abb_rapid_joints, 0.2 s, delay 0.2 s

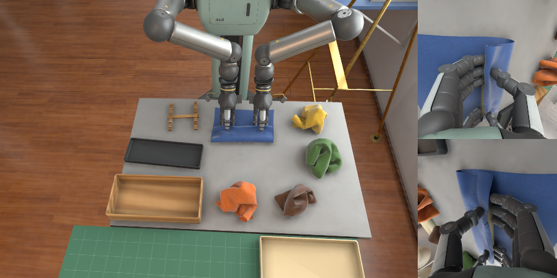R joints 108 7 -117 116 -70 -24 19, 516 -14 808, 52 0 -85, -85 2 -52, 10, tips 0 -14 143, 23 14 146, 0 14 146, -23 14 146. L joints 108 27 -120 127 -68 -32 6, 518 128 807, 54 2 -84, 84 -2 54, 9, tips 0 14 143, 23 -12 145, 0 -13 145, -23 -13 146. Torso joints 607. Base. Camera 1269 -16 1870, -54 -6 -84, -5 100 -4
T_ROB_R: MoveAbsJ [108.3,7.1,-116.6,116.5,-70.2,-24.2,19.2], vmax, fine, tool0;
T_ROB_R: g_MoveTo 10.5;
T_ROB_R: Set_thumb [0.0,-14.2,143.4];
T_ROB_R: Set_index [23.0,13.7,145.6];
T_ROB_R: Set_middle [0.0,14.0,146.1];
T_ROB_R: Set_ring [-23.0,13.8,145.9];
T_ROB_L: MoveAbsJ [108.2,27.1,-120.0,127.3,-68.3,-32.3,6.4], vmax, fine, tool0;
T_ROB_L: g_MoveTo 9.2;
T_ROB_L: Set_thumb [0.0,14.1,142.8];
T_ROB_L: Set_index [23.0,-12.4,145.4];
T_ROB_L: Set_middle [0.0,-12.7,145.4];
T_ROB_L: Set_ring [-23.0,-12.6,145.8];
Set_torso [606.8];
Set_base [0.0,0.0,0.0];

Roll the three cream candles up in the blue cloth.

T_ROB_R: MoveAbsJ [108.0,3.2,-118.8,119.7,-73.9,-32.0,28.1], vmax, fine, tool0;
T_ROB_R: g_MoveTo 3.7;
T_ROB_R: Set_thumb [0.0,-9.3,142.9];
T_ROB_R: Set_index [23.0,11.4,145.6];
T_ROB_R: Set_middle [0.0,12.2,146.0];
T_ROB_R: Set_ring [-23.0,12.0,145.8];
T_ROB_L: MoveAbsJ [107.1,23.6,-122.3,130.7,-72.0,-41.6,15.2], vmax, fine, tool0;
T_ROB_L: g_MoveTo 3.3;
T_ROB_L: Set_thumb [0.0,10.0,142.4];
T_ROB_L: Set_index [23.0,-10.8,145.4];
T_ROB_L: Set_middle [0.0,-11.1,145.4];
T_ROB_L: Set_ring [-23.0,-10.1,145.3];
